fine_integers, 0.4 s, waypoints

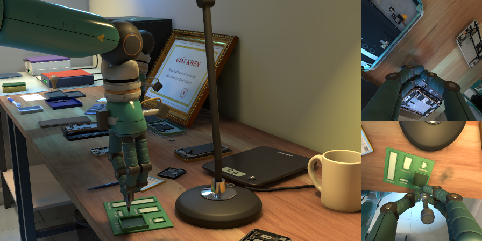R 336 -506 84, 0 0 -100, 14 -99 0, 4, tips 0 -10 145, 12 10 146, -12 12 146. L 549 66 34, -28 -12 -95, -70 -65 29, 0, tips 0 6 145, 12 -4 146, -12 -3 146. Base. Camera 71 -1256 391, 43 87 -25, 90 -45 -2
33569,-50583,8363,31321,2202,22,397,0,-991,14515,1152,994,14604,-1151,1237,14564,54884,6561,3389,26488,-11768,-3053,0,0,568,14510,1152,-393,14625,-1151,-318,14633,0,0,0

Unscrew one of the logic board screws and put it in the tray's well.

33569,-50583,8963,31326,2196,6,0,0,524,13805,1152,161,14278,-1152,-293,13937,54802,6534,3425,26459,-11707,-3119,0,0,388,14444,1151,-241,14542,-1151,-162,14586,-75,36,-1
